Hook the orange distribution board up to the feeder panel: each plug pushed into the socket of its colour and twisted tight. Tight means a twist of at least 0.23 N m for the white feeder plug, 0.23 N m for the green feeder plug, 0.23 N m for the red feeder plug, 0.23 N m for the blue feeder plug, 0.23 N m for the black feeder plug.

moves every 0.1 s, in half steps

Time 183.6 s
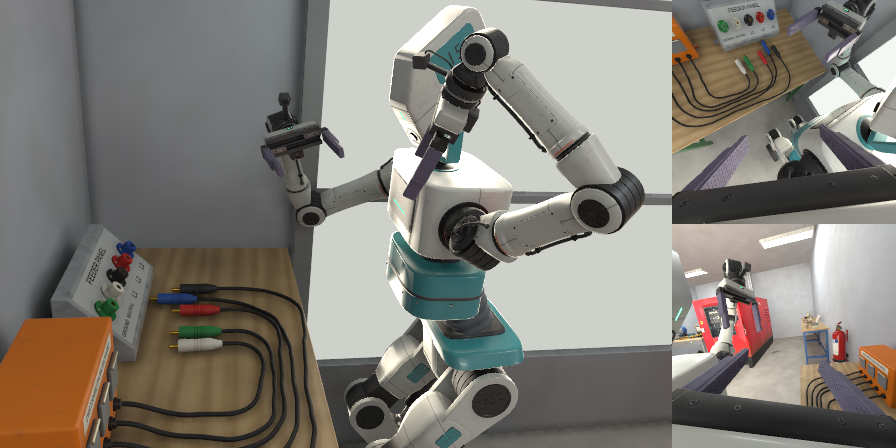C522 R495590557534507406409528470128e495651649 L545581518475590536523469592128e612569467

hold
R500496500 L500496500
R500484500e500484500 L500484500e500484500
R500470500e502468501 L500470500e501468498
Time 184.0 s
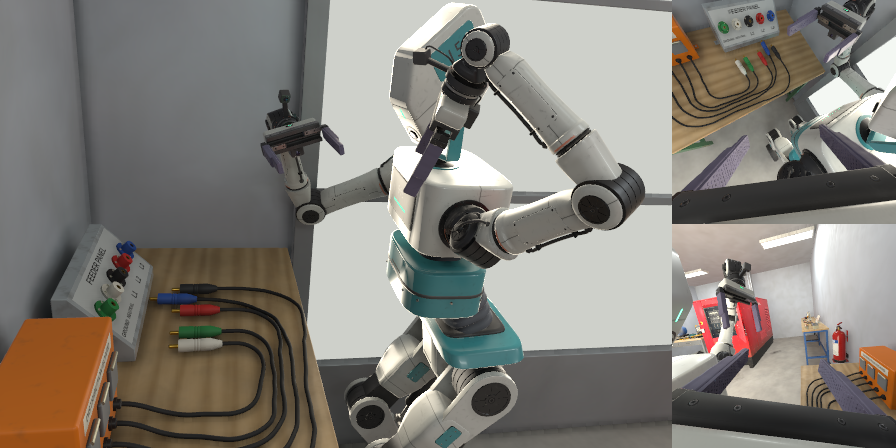C522 R495587557534507406409528470128e494649649 L545578518475590536523469592128e612567467

R500458500e500458500 L500458500e500458500
R500450500e496452499 L500450500e499454504
R500450500e496452499 L500450500e499454504
R500456500e498456499 L500454500e499456502
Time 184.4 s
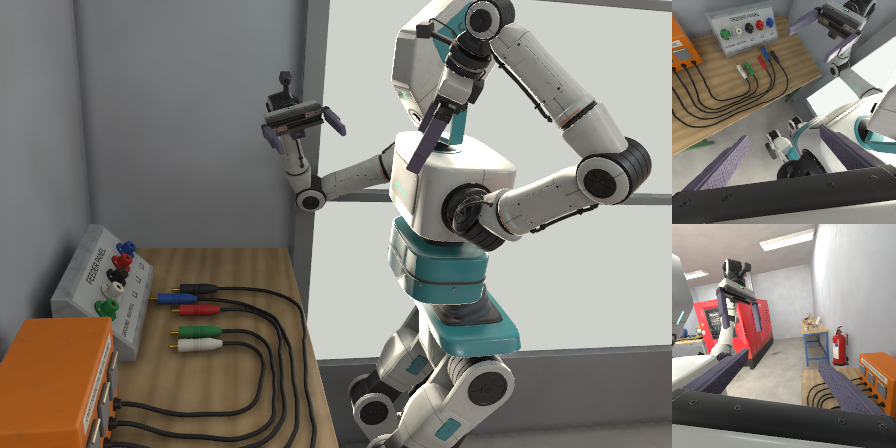C522 R495576557534507406409529470128e494639649 L545567518475590536523469592128e612557467

R500460500e500460500 L500460500e500460500
R500460500e500462500 L500462500e500462500
R500464500e502464501 L500464500e501464498
R500462500e502462501 L500462500e500462500
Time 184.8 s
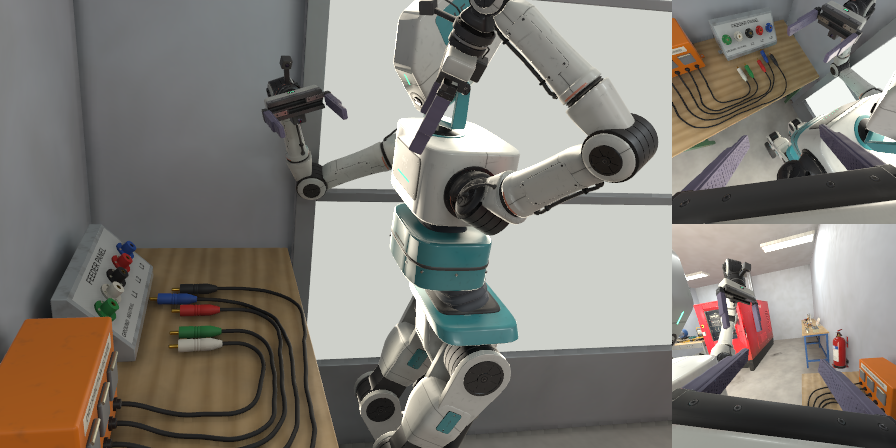C522 R495568557534507406409528470128e494630649 L545559518475590536523469592128e611548467

R500462500e502462501 L500462500e502462501
R500470500e504468501 L500470500e501466496
R500486500e506482502 L500484500e502480494
L500496500
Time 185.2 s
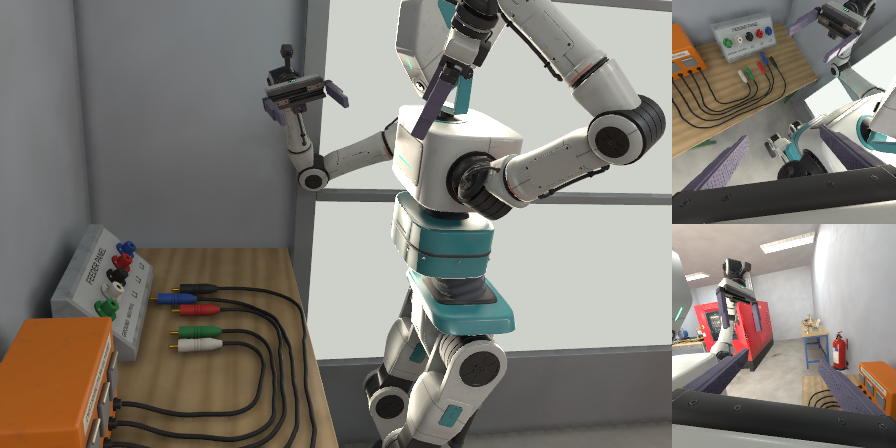C522 R495562557534507406409528470128e495623649 L545553518475590536523469592128e612541467

hold
R500498500
hold
hold
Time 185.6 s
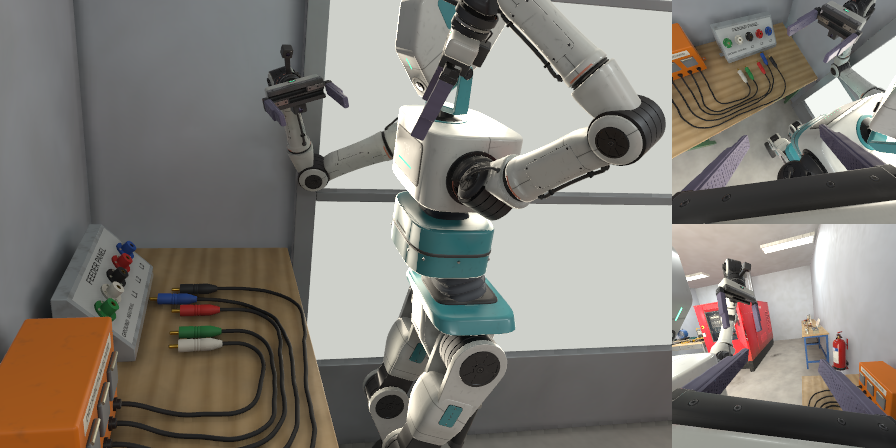C522 R495562557533507406409528470128e495624649 L545553518475590536523469592128e612542467

B500500503
B499500511
B498500523
B497500534
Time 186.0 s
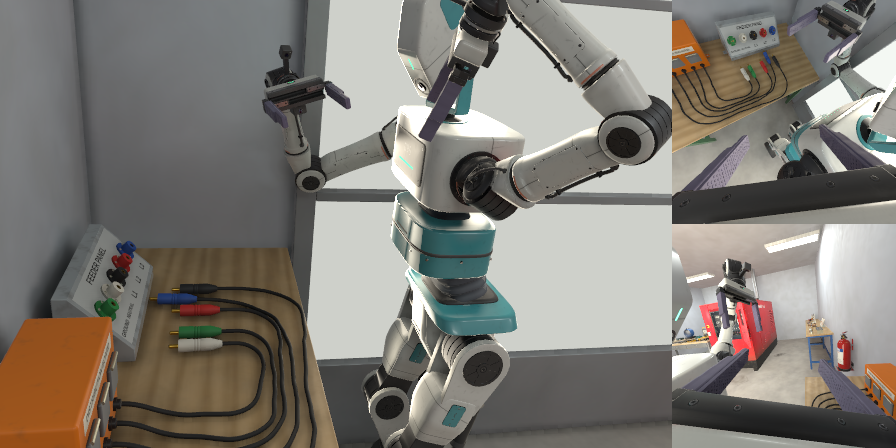C522 R497562553538507408411528465128e493623646 L549553516474590535518469593128e616541468

L502500499 B497500544
R501500498 B496500553
B495500561
B494499567
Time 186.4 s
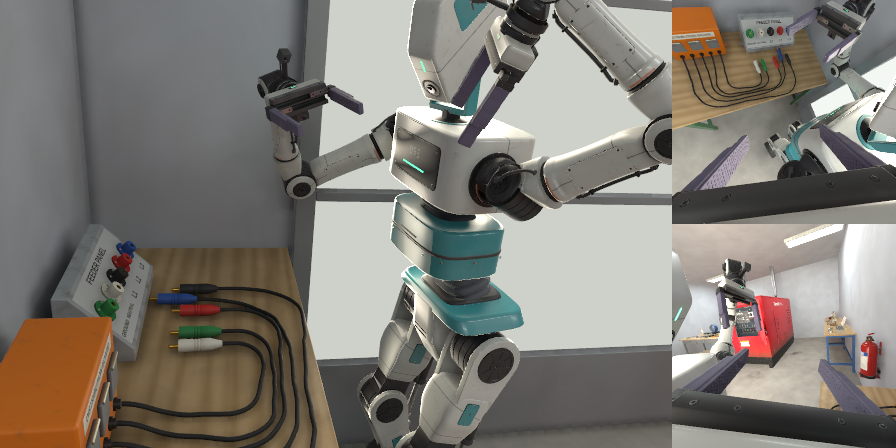C522 R504562541551507414417529453128e486623631 L561553512469590530504469595128e636542475

B494499571
B494500575
L500500500 B494500576
B494499576
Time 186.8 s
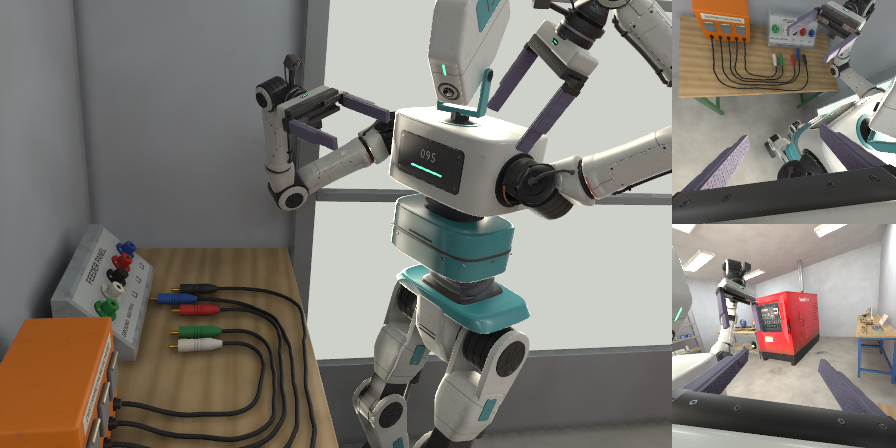C522 R519562524569507428430528435128e480623608 L580553509463590523483469594128e663542490

B494499574
B495500570
R500500500500500500500 B495500564
B495500557
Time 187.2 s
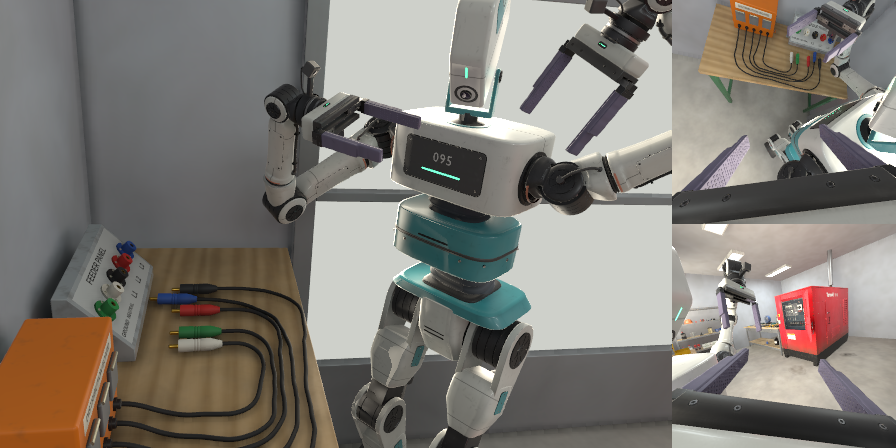C522 R536562512583507445446528421128e480623585 L599553511458590514463469588128e683542510

B496500549
B497500540
B498500530
R498500499 L498500499 B499500519
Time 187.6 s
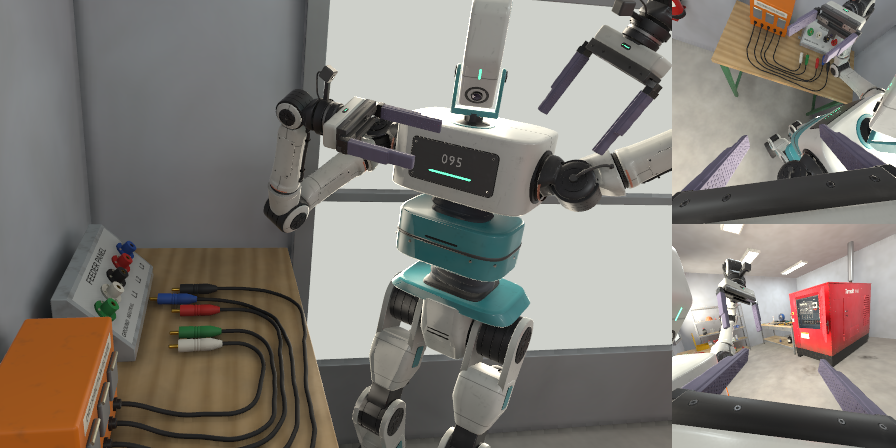C522 R547562507590507457457528415128e482623572 L610553514457590508452469582128e694542524

B500500509
R496500501 B505500507
L498500499 B515500514
B527500525
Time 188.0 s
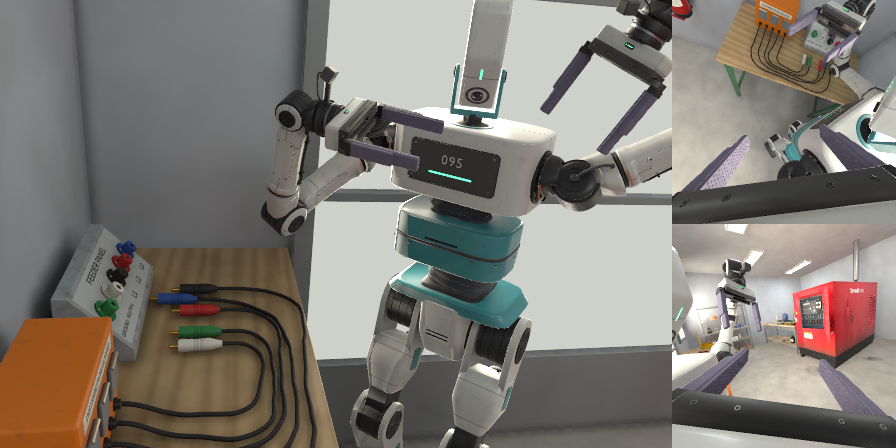C522 R548562502592507461460528413128e481623566 L611553512457590506448470580128e694542525

R500502494 B538501536
B548502546
B555503553
B560503558
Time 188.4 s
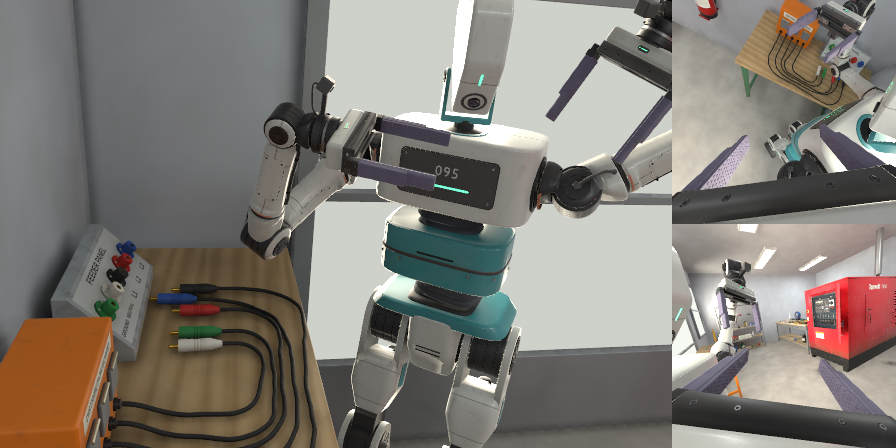C522 R550562477596507474474528408128e475623534 L610553496456590500437469571128e691542522

L502500499 B563503561
B563504561
B561504559
B558503556
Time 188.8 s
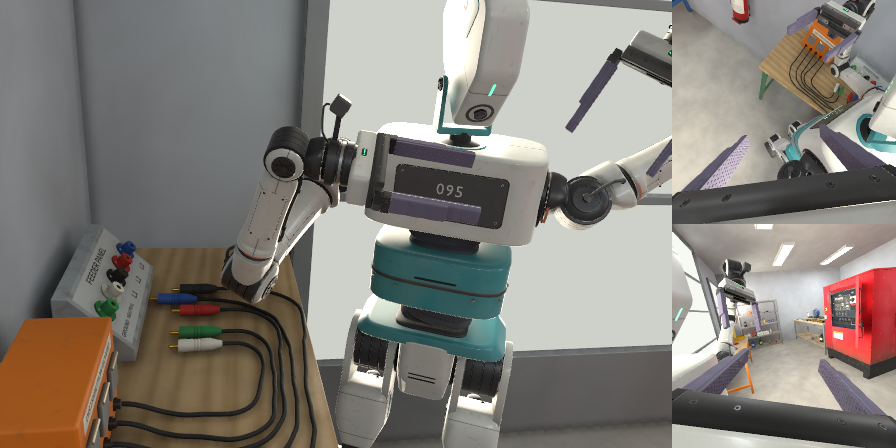C522 R557562447600507493491529405128e473623489 L614553476457590492425469558128e688542518

B552502551
B544502543
B535502534
B524501523
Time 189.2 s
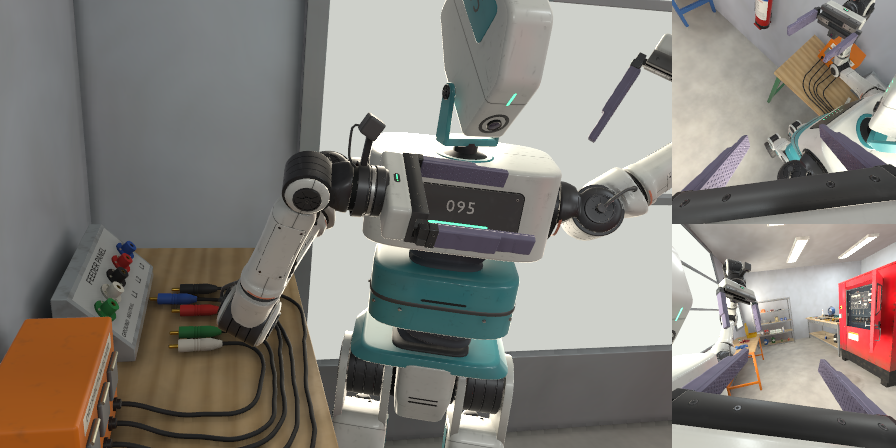C522 R566562427600507506503529404128e477623456 L618553464458590487418469548128e686542514

L499500502 B512500512
B503500501
B499500492
B499500484
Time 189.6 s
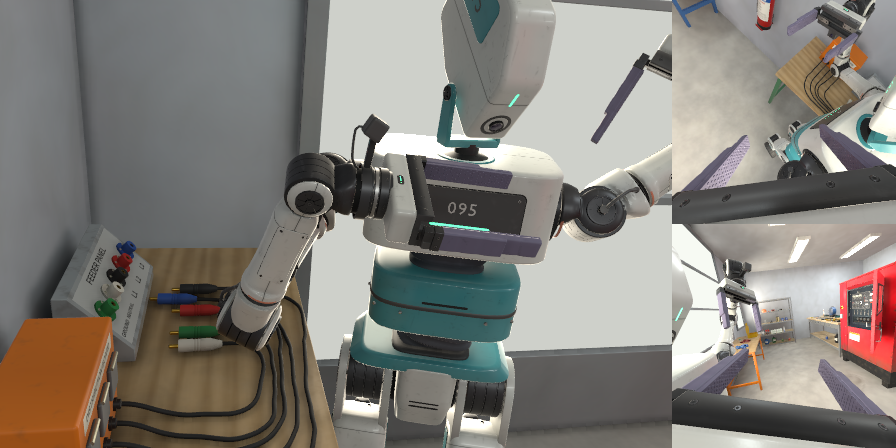C522 R565562427600507505503528404128e477623452 L617553463458590487418469549128e686542512

R499500498 B500500477
L497500497 B501500469
R498500499 B501500461
R498500501 B500500454
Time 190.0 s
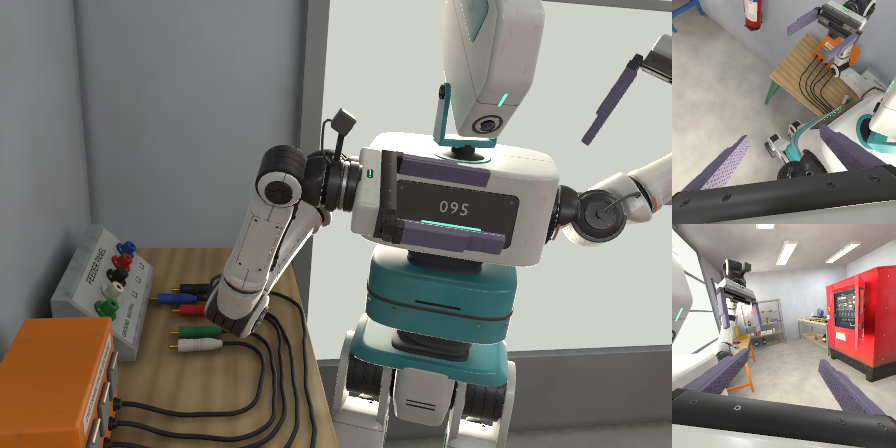C522 R555562427600507494493528404128e471623460 L611553457457590491424469557128e684541501

B500500448
B500500442
B500500437
R498500499 B500500432
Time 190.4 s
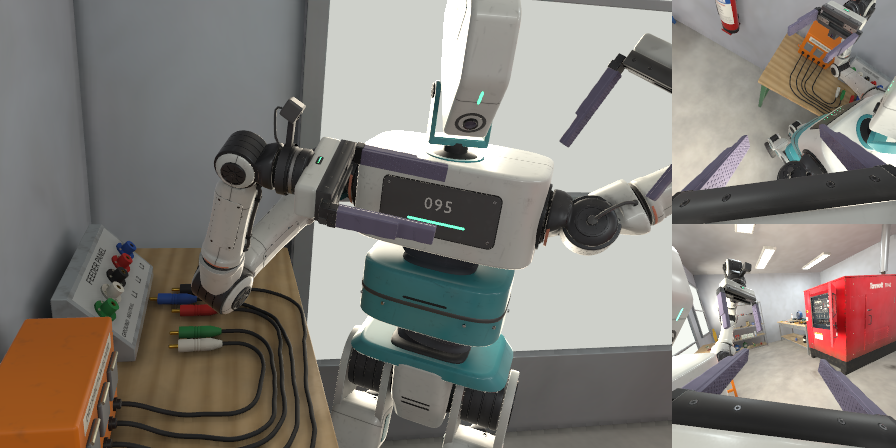C522 R538562430597507476475528407128e462623478 L598553450456590499436469570128e679541480

B500500428
R500500500500502500500 B500500424
R500500500 B500500422
B500500420
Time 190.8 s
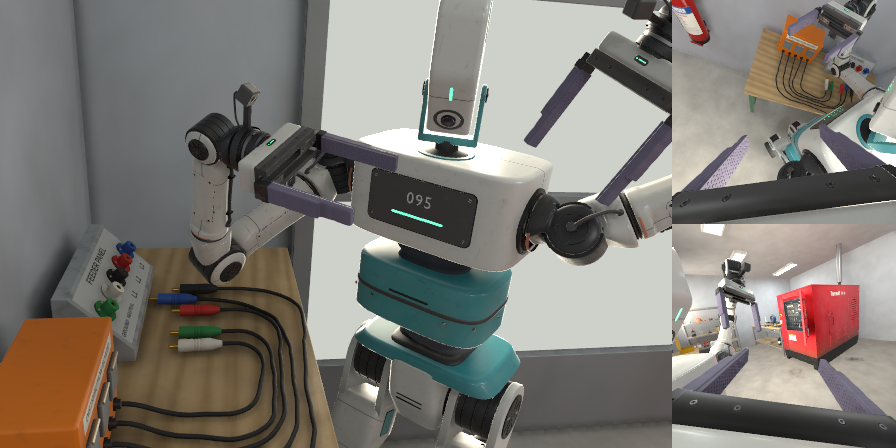C522 R517562440588507453453528416128e455623504 L581553444458590510454469583128e667541455

B500500419
B500500419
B500500421
B500500422
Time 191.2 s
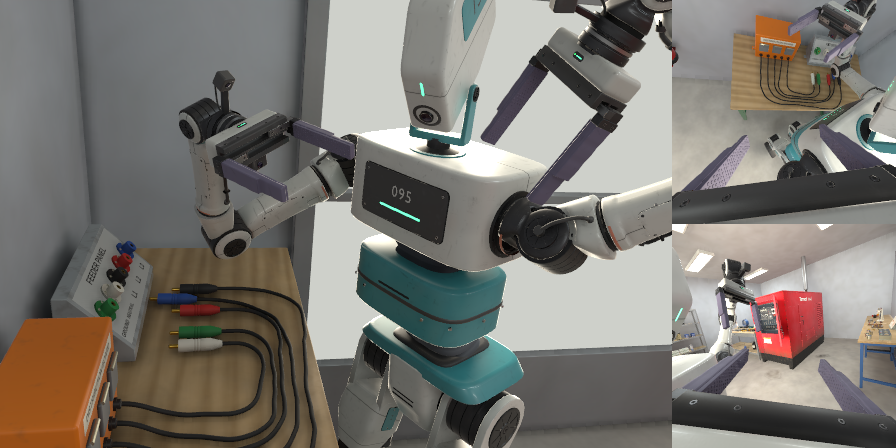C522 R499562454573507433434528431128e455623532 L562553443461590520476469592128e648541432

L500500500 B500500424
B500500427
B500500432
B500500436
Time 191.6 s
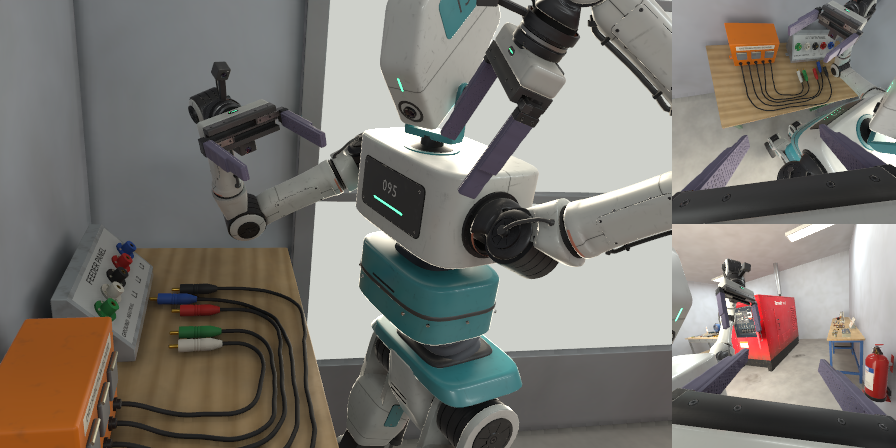C522 R486562470557507418420528447128e460623556 L545553445467590528497469595128e626541416

B500500441
B500500447
B500500454
R501500498 B500500461
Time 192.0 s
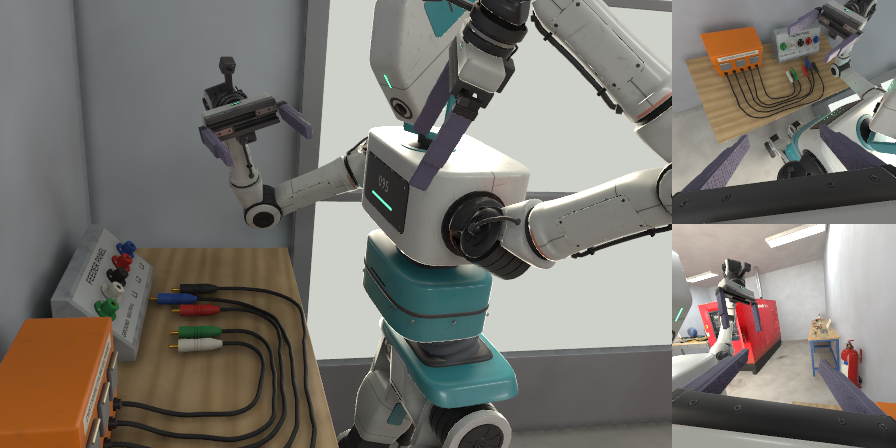C522 R479562484543507410413528460128e468623574 L533553450472590533512469594128e607541407

R501500498500498500500 B500500468
B500500475
B500500483
R502500499 L502500499 B500500491
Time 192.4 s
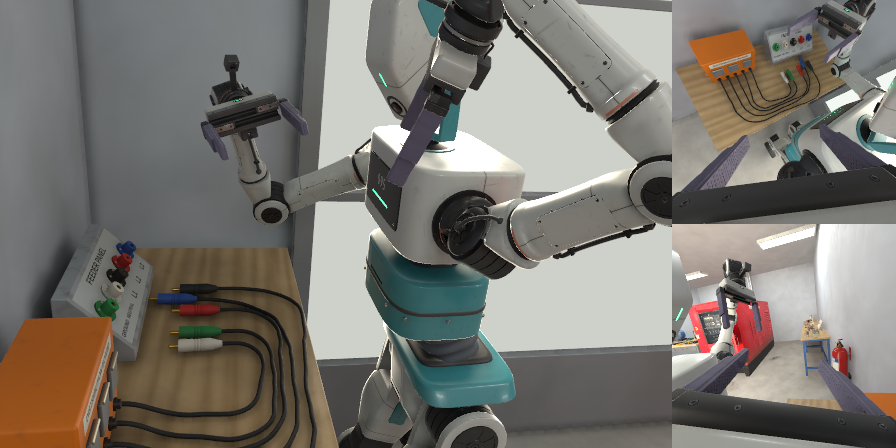C522 R477562489538507408410528466128e473623581 L528553452474590535519469593128e598541404

hold
R501500498
hold
hold
hold
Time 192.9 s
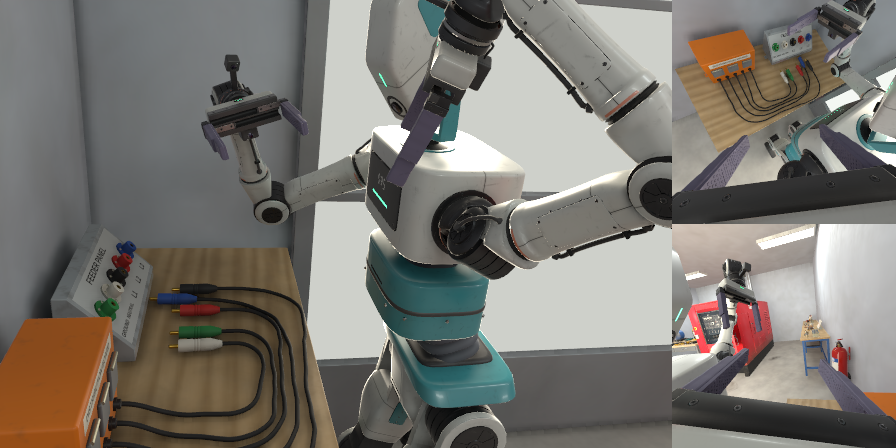C522 R477562489537507408410528466128e473623581 L529553452474590535519469593128e598542404

R503518505506496500460
R504542514513492500460
R507570525521486494460
R510592536527478487500
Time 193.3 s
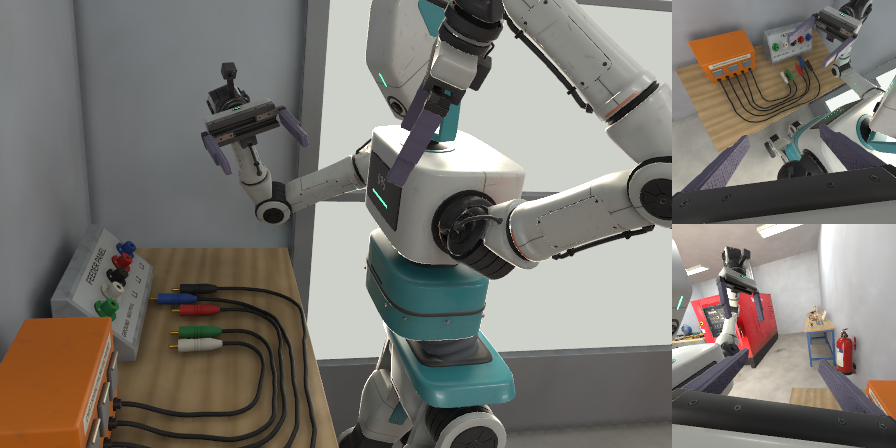C522 R478571492543515411413534463120e474625584 L529553452474590535519469593128e598542404

R509604548529476479460
R508606559528476469460
R508602567524480455465e542550535
R503592570518488445500e557558540
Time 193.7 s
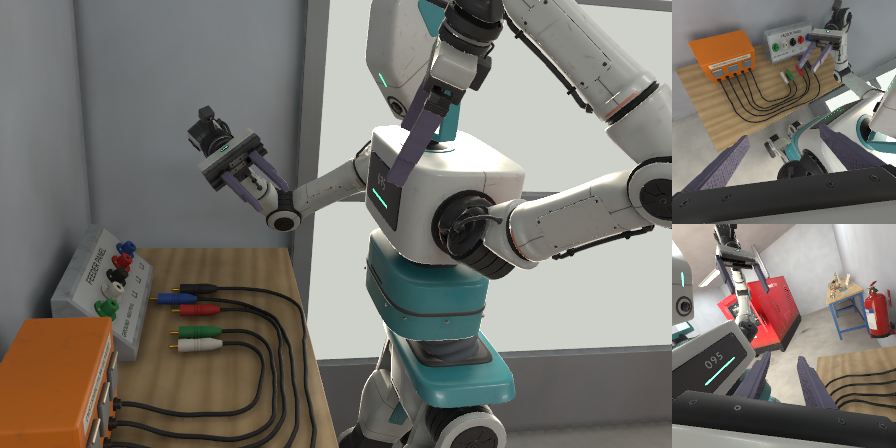C522 R480594505562518424432561459044e481633592 L529553452474590535519469593128e598542404

R497578568512496437500
R491568566508504431500
R484556562502512430500
R476546553499518431500
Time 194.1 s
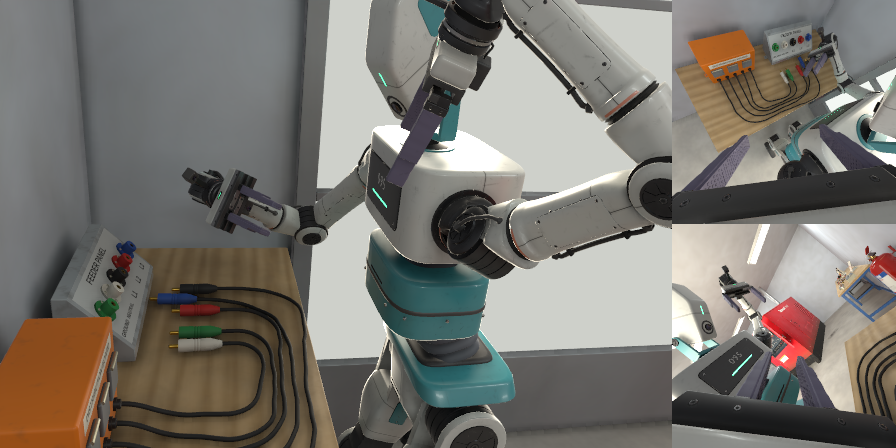C522 R479608518564493423466587464045e499646603 L529553452474590535519469593128e598542404

R469540547499524433500
R465534542496530434500
R461530534496534436500
R456530531497538439500e605518527
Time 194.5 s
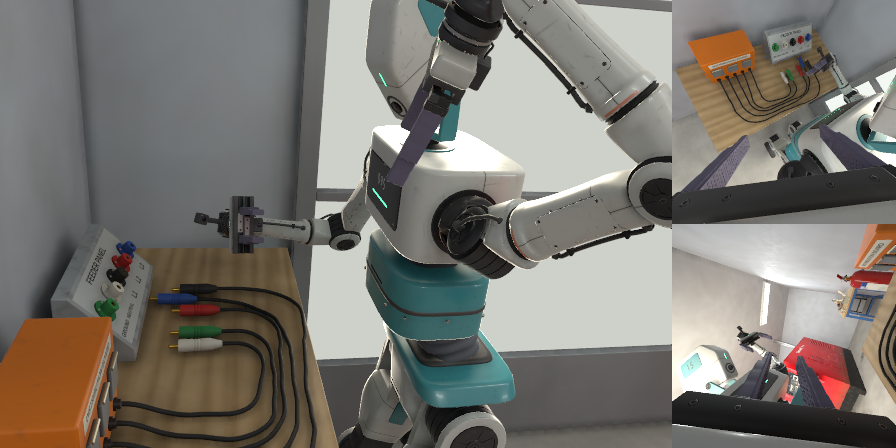C522 R470618529529462412511592463045e521652613 L529553452474590535519469593128e598542404

R450530527498542441500
R447530524498546443500
R445532524500548444500
R443534523502548444500
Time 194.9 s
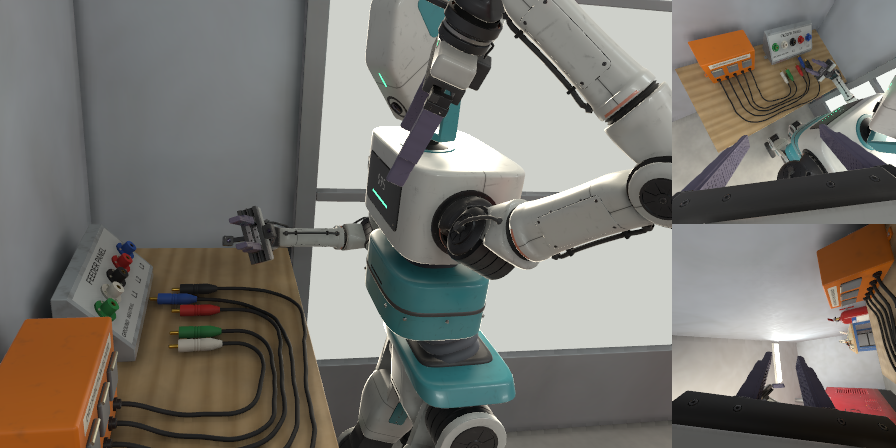C522 R458624535480459411536581454045e544652618 L529553452474590535519469593128e598542404

R441538522505550447500
R441544522510552451500
R444546519516550459500
R449546516522544467500
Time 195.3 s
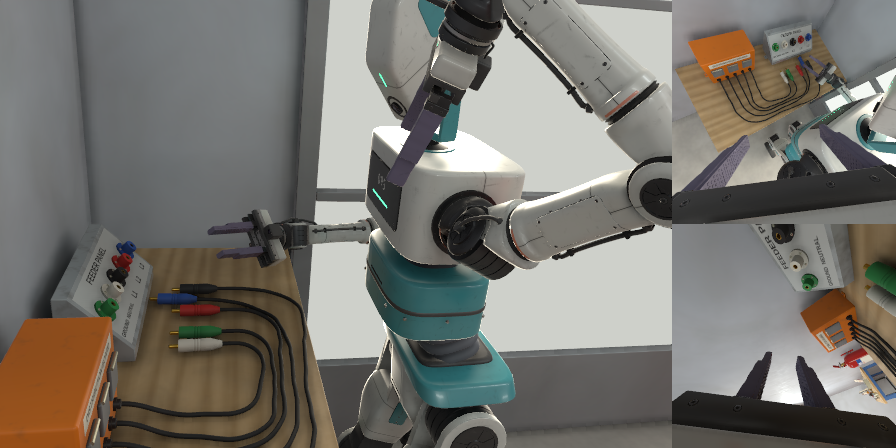C522 R447632539440478423545570445045e556647623 L529553452474590535519469593128e598542404

R454546514530538477500
R461548512539534488500
R468550509551530503500
R475550507563524514500
